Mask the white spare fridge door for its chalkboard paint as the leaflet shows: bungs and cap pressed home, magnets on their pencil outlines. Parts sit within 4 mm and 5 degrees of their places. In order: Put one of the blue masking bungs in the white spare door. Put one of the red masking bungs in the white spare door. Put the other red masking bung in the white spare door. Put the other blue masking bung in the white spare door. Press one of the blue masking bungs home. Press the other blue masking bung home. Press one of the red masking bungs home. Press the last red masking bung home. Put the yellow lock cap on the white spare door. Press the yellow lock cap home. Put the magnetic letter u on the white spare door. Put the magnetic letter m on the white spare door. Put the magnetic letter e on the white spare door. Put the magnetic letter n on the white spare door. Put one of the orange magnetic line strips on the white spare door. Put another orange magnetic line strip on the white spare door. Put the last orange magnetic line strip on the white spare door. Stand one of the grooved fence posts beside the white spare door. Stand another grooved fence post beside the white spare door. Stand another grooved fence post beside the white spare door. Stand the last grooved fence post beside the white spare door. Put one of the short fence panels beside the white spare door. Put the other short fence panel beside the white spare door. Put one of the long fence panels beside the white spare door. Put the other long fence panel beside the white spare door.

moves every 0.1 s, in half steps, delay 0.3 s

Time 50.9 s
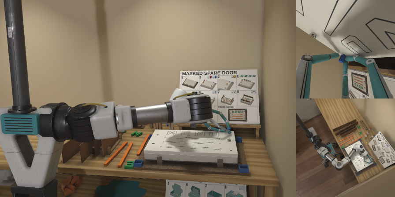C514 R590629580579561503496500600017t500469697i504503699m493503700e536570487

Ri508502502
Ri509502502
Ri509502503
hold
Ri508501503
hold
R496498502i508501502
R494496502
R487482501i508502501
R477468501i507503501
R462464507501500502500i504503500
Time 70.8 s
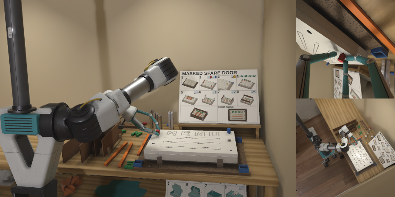C514 R503628589578562502499498600020t500464699i506503699m494504700e511544536

R494492502
R488476503
R477460503
R469454513503498501500
R464462528502498504500
R463478556502496506500e470490527
R462492581503492507500e465498536
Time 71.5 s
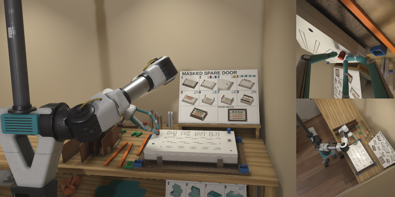C514 R502625590579562503499498600020t500464699i506503699m494504700e510543536

R457502602504490509500e458506545
R456506613505488511500e457514548
R454508620505488511500e452520552
R452508621505486511500e448520552
R453510623505486511500
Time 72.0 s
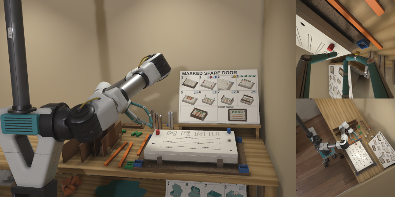C514 R494622603575565507495496600020t500464699i506503699m494504700e503540542

R458512623506484510500
R465514625507484512500
R474518625507484512500e453540543
R487522626506486510500e451542539
R495528625508484510500e451544539
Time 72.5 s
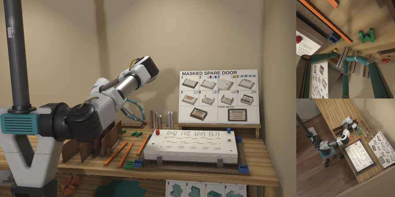C514 R483625634568572516485492599020t500464699i506503699m494504700e489546556

R505534623508484510500
R511536623508484510500
R517534616508486510500
R518534603507488508500
R519532579
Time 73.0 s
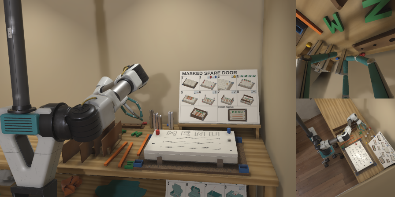C514 R481632662560576525476487596020t500464699i506503699m494504700e478557565

R520528554
R514516529
R506506510
R500498500502498499500
hold
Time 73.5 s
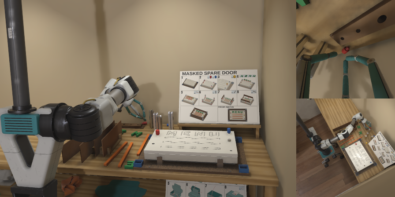C514 R484639681555578531471483594020t500464699i506503699m494504700e468567570

hold
R496514500e486510502
R494530500502498499500
R493540499
R496536495
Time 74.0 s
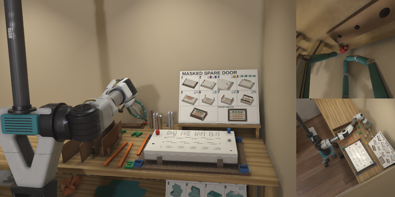C514 R485640683554578532470482594020t500464699i506503699m494504700e467569570

R500520494
hold
R498500496
Rt500499501
Rt500498501
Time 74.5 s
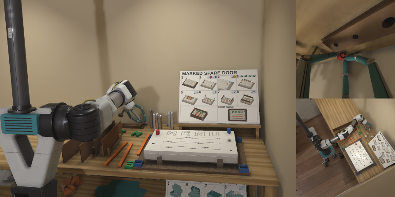C514 R485647683554577533469481593020t500465699i506503699m494504700e466572570

Rt500502500i498499500m503498499
Rt500505500i496498500m504498500
hold
Rt500505500
Rt500505500m503499499
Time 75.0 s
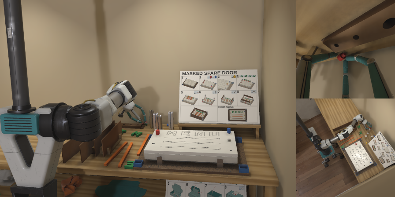C514 R485647683554577533469482593019t500465699i506503699m495503700e466572570

Rt500505500
Rt500501500m504498498
Rt500504499i492496497m509495496
Rt500508498i487493494m514492494
Rt500511497i484491492m517491492
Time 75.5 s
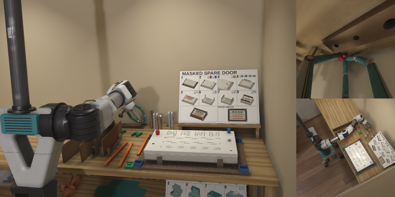C514 R485647683554577533469482593014t500472700i505503700m495502701e466572570

Rt500506498i488494495m512494495
R498492496t500506498m512494495
R496486495t500506499
R496480495
R495478493
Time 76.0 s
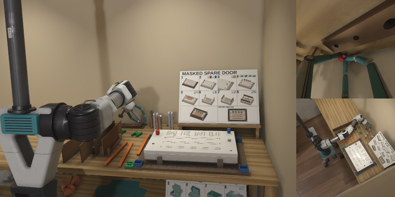C514 R485647683554577533469482593011t500473699i504501700m496501700e466572570

R496482495
hold
hold
R497496497
hold
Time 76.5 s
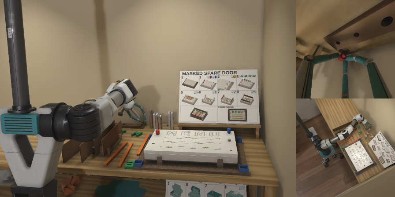C514 R484644682554577533469481593012t500472699i505501700m496501700e468570570

R496492495
R494474492
R492450486
R492424471500502500500
R494410455498504501500e535436479
R499412434496508502500e545430473
R507424417494510502500e557434464
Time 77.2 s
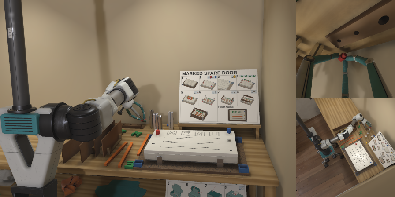C514 R484641682554577533469481593012t500472699i505501700m496501700e469568569

R514448397494512502500e572448455
R522466385494514502500t500508498i487494494m514494494e575454452
R527478376493516503500t500509498i485493494m515493494e574460448
R530486373492518501500t500510498i484492493m517492493
R530490373492520501500
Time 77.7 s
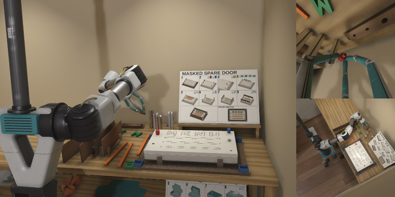C514 R485624665555578528475483595012t500472699i505501700m496501700e485550559

R530490373492520501500
R530490373492518501500e561482443
R530490373492518501500
R530490373492518501500
R528492374491518499500
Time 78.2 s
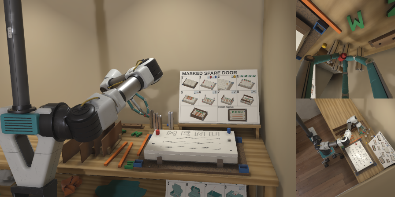C514 R492621637557580517488487598011t500473699i505501700m497501700e501544546

R529492376493518499500e551494436
R528490374493518499500e548492433
R530490373493518499500e547498431
R530490373493520499500e547502429
R528492374492520497500e546504427
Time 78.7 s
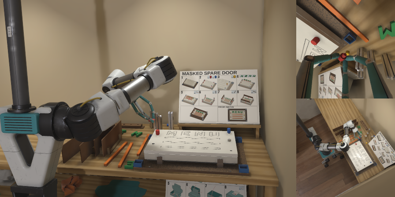C514 R499620611558581507499492600011t500473699i505501700m497501700e511542535

R529492376492518497500
R527494381492516497500
R526498390492516497500
R521510409495514498500t500506499i488495495m512494495
R515524431495510498500
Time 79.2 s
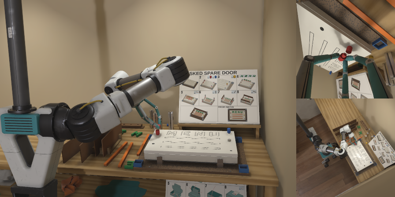C514 R506619583560580496513496599011t500473699i505501700m497501700e522542518

R508538456497506497500e515522479
R502544473497504499500
R499542487
R500536494
R499522498
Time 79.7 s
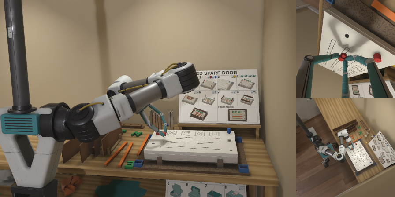C514 R511623563561579488521499598012t500472699i505501700m497500700e528547507

R497510499
hold
Rt500508498i487494495m514494494
Rt500510498i485493494m515493493
Rt500493501i501502500m498503500
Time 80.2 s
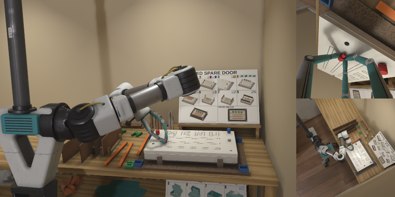C514 R511629562560579487522500598012t500472699i505501700m496500700e529549508

Rt500491502
hold
Rt500491501i502503500m501501499
Ri503505501
Rt500494500i505506502
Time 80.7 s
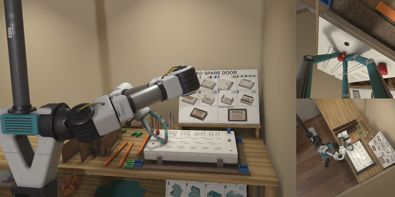C514 R511629562560579487522500598018t500465701i504501699m493503700e529549508

Rt500495499i505506502
Rt500495499i505504502
Rt500495499i504502502
Rt500494500i504500502
Rt500494500i503498502
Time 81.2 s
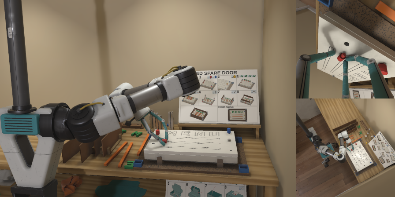C514 R511629562560579487522500598026t500456701i505504699m493503700e529549508

Rt500494500i504497502
Rt500496499i504496501
hold
Rt500502500i497498500m503499500
R501498497503500512500t500505500i497499500m504498500
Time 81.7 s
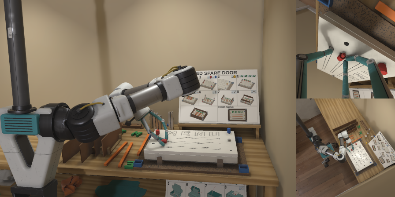C514 R511629563560579487522499598032t500446700i505504700m494503700e529549508

R503496497508502525500t500505500
R508492494514502544500t500505500
R513490495517502558500t500505500
R515492494518502566500t500505500
R517492495521502571500t500505500
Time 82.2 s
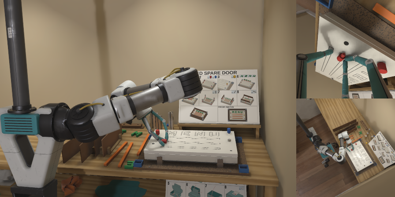C514 R511629563553584489523499597028t500450699i503502700m494502701e530551504

R517494495520502574500t500505500
R517496495520504574500t500505500
R517498493520504574500t500505500
R517502493519504572500t500505500
R514504492517502569500t500505500
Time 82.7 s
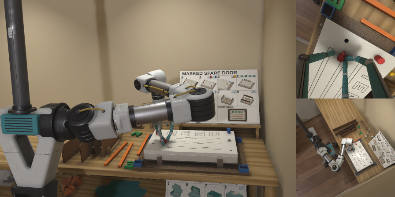C514 R512629562504600501525498597022t500458700i504501700m494502701e536564477

R512506493515502563500t500505500
R508506494512502551500t500505500
R505506496510502539500t500505500
R501502497t500505500
R499500498502500510500t500505500
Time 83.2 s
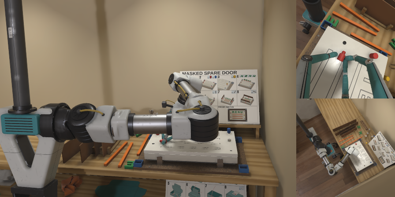C514 R512629562451586515529499596016t500467700i505501700m495502700e535575460

Rt500505500
Rt500503499i492497497m507497497
Rt500507498i487494495m512494495
R495496498499500498500
R493482499497500493500t500507498i487494494m512494495
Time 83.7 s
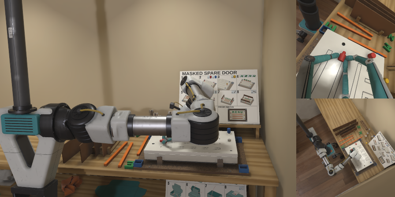C514 R512629562442580518529500596013t500472700i505502701m496502700e535576459

R489466500494500485500t500507498
R479462502485502469500
R469472504476504452500
R462480507470506437500e504448568
R455486507466506427500i487494495m513494495e502428588
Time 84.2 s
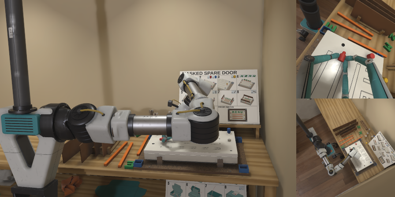C514 R512626562447583516529501596011t500473699i504501700m496501700e535575460

R455486507467508425500m512494495e495412610
R455488507466508423500
R455490507468508422500m513494494
R455494507468508422500m512494495
R455496506471506423500e435412667
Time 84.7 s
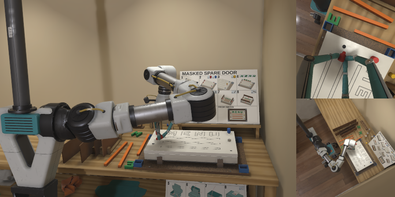C514 R507624562493600495536507593011t500473699i504501700m496501700e536563475

R455500506473506423500
R457500507474506426500e398426667
R461504505476504432500e385440657
R471512503482504447500e401464623
R480520499489502463500
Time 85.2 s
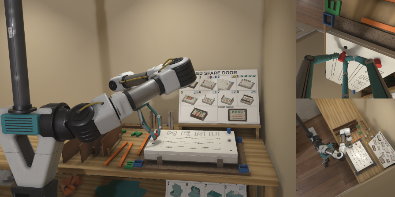C514 R501623562548583472545505589011t500473699i504501700m496501700e525542510

R492518497
hold
R499500498499500498500
hold
hold
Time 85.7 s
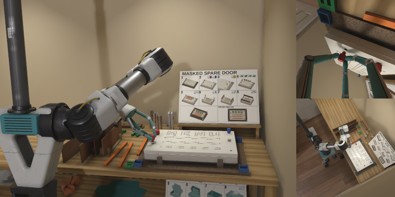C514 R498624563570560462547500588011t500473699i504501700m496501700e506535535

R496504500504502500500
R495510498507504501500
R495516498
R497514499
R497508499
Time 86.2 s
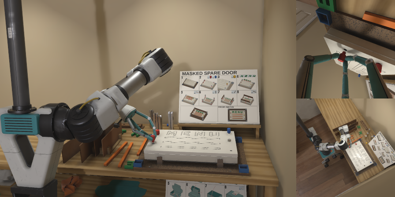C514 R498625563570560462548499588011t500473699i504501700m496501700e506535536

R497504499m513494494
Rt500509499i486493494m515493494
Rt500510498i485492493m517492493
hold
R497502499t500513497i482490491m521490491
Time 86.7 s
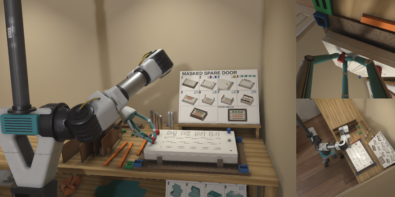C514 R498627562570561463549498587011t500473699i503501700m494501700e506536536

R499512498t500520494i474485485m529485485
R501522497t500521493i472484484m531484483
R501522497
hold
R496504502
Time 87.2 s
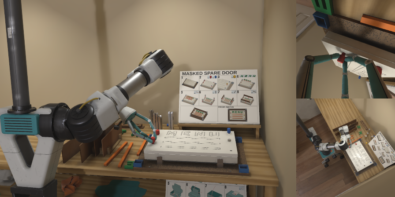C514 R498628562570561463549498587010t500474698i501501699m494501700e506536536

R496492502502500499500
R496490502i478485487
hold
Ri476485486
hold
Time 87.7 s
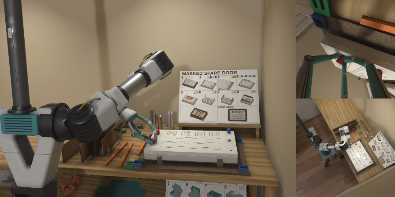C514 R499630562570561463549498587012t500474698i498500698m492499701e507538537

hold
Rt500491500i507503501m500505499
hold
Rt500490500
Rt500494501
